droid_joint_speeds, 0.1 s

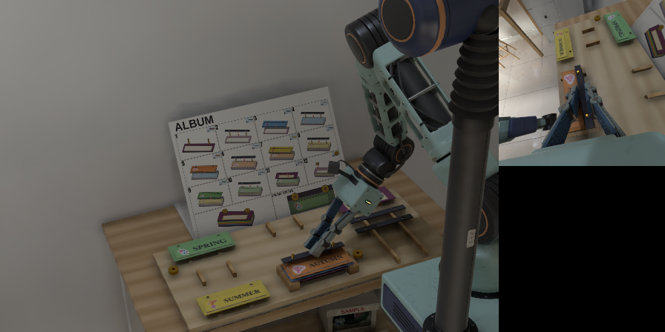R joints -18 48 -27 123 82 63 14, 414 150 80, -1 67 -74, 100 1 0, 15. Torso joints 410. Base. Camera -927 765 1214, 80 -28 -53, -36 -93 -5

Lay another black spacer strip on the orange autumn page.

[0.01, 0.03, 0.01, -0.01, 0.02, 0.00, -0.03, 1.00, 0.000, 0.000, 0.000, 0.00]
